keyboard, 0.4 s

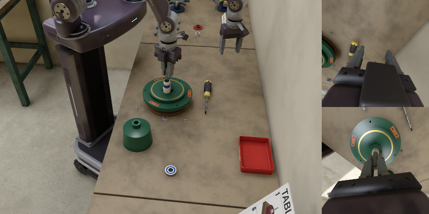R 21 783 1068, 0 100 0, 80 0 -60, 16. L 297 790 1244, 0 100 0, 98 0 17, 64. Base. Camera 944, -1 67 74, 100 1 0

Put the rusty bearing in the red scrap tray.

R> r2 x16 L> a5 s3 e4
